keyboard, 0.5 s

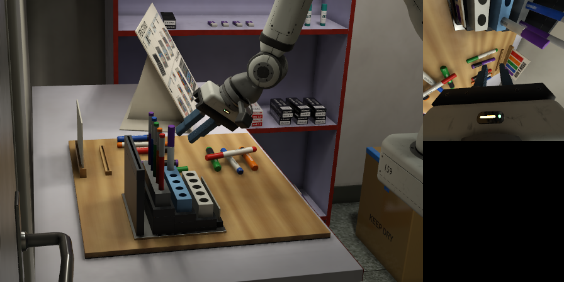R -28 501 1355, -69 70 19, -70 -58 -42, 27. Base. Camera 630, 2 36 93, 100 -4 0

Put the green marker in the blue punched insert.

> a5 f13 w19 k12 e16 l3
